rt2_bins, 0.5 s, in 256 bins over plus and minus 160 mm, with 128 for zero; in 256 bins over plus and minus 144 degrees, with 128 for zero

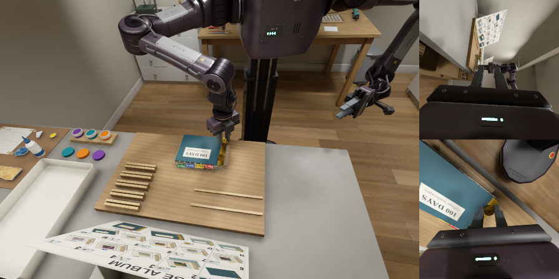R 364 -238 67, -1 -1 -100, -51 86 0, 23. L 336 195 132, 48 -88 0, 0 0 100, 24. Base. Camera 908 -265 663, -68 -3 -73, 4 100 -8

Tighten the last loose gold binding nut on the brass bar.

0 128 128 128 128 128 93 255 128 128 128 128 128 128 199 128 128 128
